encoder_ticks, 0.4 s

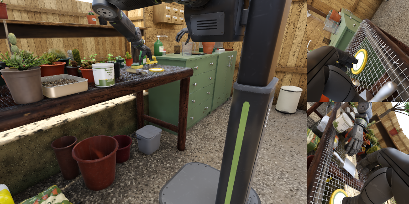R joints 50 99 -59 109 142 -48 -85, 430 -370 1007, 32 15 -94, 33 91 26, 54, tips 13 12 105, 18 78 106, 3 79 105, -10 79 103, -23 78 90. L joints 89 16 -112 85 101 -18 -33, 535 -105 899, 28 -19 -94, 1 98 -20, 81, tips 13 10 103, 18 -89 104, 3 -89 105, -11 -90 102, -24 -88 86. Torso joints 713. Camera -212 691 1018, 61 -71 -34, -76 -65 -1
2620,3174,1379,3291,3660,1506,1084,54,13,12,105,18,78,106,3,79,105,-10,79,103,-23,78,90,3063,2229,779,3019,3198,1847,1670,81,13,10,103,18,-89,104,3,-89,105,-11,-90,102,-24,-88,86,713

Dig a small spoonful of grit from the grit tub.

2620,3173,1379,3291,3658,1507,1085,54,13,13,105,18,78,106,3,78,106,-11,79,102,-23,79,90,3040,2212,807,2973,3243,1787,1625,70,13,1,104,18,-76,105,3,-79,105,-11,-80,102,-24,-81,90,713
